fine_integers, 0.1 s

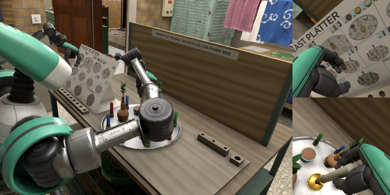R 578 -1 186, 0 1 -100, 99 13 0, 14, tips 15 31 124, 24 60 125, 6 60 125, -10 43 56, -22 42 51. L 449 460 210, -1 0 -100, -99 -12 1, 25, tips 15 -27 124, 23 -67 126, 7 -67 125, -10 -40 66, -22 -39 60. Base. Camera -29 -672 620, 61 65 -45, 75 -65 7
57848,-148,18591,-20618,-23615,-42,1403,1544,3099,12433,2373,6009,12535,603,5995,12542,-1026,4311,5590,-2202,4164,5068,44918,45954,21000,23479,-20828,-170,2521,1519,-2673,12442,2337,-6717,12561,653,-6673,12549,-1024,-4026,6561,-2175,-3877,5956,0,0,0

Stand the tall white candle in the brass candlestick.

57849,-180,17340,-20622,-23605,-42,49,1560,4279,12105,2293,5344,12275,581,5319,12263,-1039,4336,5583,-2161,4164,5058,44915,45950,21020,23479,-20828,-175,2572,1535,-2681,12443,2378,-6737,12561,655,-6666,12552,-1028,-4033,6566,-2128,-3926,5919,3,-10,-2
